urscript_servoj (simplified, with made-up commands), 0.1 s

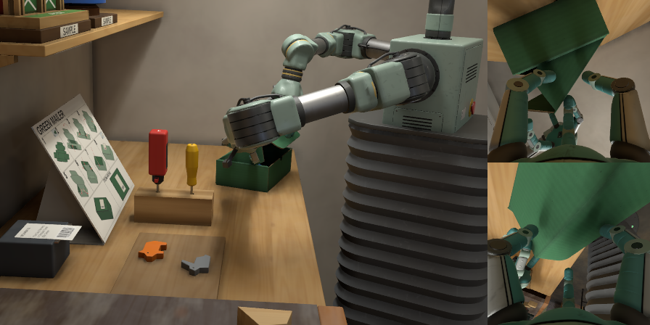R joints 94 27 -93 113 -117 89 42, 451 -27 1027, 8 22 -97, -94 -30 -14, 104, tips 0 -60 147, 52 30 146, -52 30 147. L joints 69 53 -90 114 -104 22 76, 506 70 989, 35 -81 -47, 91 42 -5, 47, tips 0 32 146, 28 -16 146, -27 -16 147. Torso joints 423. Base. Camera -312 1636 1438, 45 -85 -27, -88 -48 5
right: servoj([1.6380, 0.4689, -1.6205, 1.9752, -2.0474, 1.5513, 0.7362])
right: rq_move(69)
right: set_thumb([0.000, -0.060, 0.147])
right: set_index([0.052, 0.030, 0.146])
right: set_middle([-0.052, 0.030, 0.147])
left: servoj([1.2021, 0.9214, -1.5654, 1.9890, -1.8132, 0.3777, 1.3258])
left: rq_move(170)
left: set_thumb([0.000, 0.032, 0.146])
left: set_index([0.028, -0.016, 0.146])
left: set_middle([-0.027, -0.016, 0.147])
set_torso([0.423])
set_base([0.000, 0.000, 0.0000])

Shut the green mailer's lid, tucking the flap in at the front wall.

right: servoj([1.6575, 0.4302, -1.6600, 1.9247, -2.0057, 1.5954, 0.6457])
right: rq_move(137)
right: set_thumb([0.000, -0.042, 0.146])
right: set_index([0.031, 0.018, 0.145])
right: set_middle([-0.032, 0.018, 0.146])
left: servoj([1.2025, 0.9213, -1.5661, 1.9882, -1.8117, 0.3779, 1.3229])
left: rq_move(173)
left: set_index([0.027, -0.016, 0.147])
left: set_middle([-0.024, -0.016, 0.146])
set_base([0.000, 0.000, -0.0004])
